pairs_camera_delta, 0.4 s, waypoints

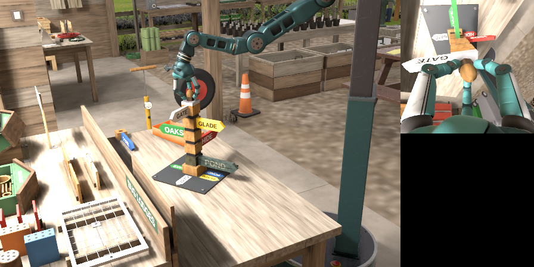R -47 -168 1787, 21 84 50, 89 -38 27, 33, tips 0 -24 153, 20 12 153, -23 13 153. Base. Camera 892, -5 -93 -38

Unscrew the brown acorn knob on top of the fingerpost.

position x=+2 y=+0 z=+0 rotation rx=-1.9 ry=-39.8 rz=-16.2 grip=-18 thumb thumb_x=+0 thumb_y=+25 thumb_z=-13 index index_x=-28 index_y=-16 index_z=-18 middle middle_x=+30 middle_y=-17 middle_z=-18 | base forward=+0 left=+0 turn_left=+0.0
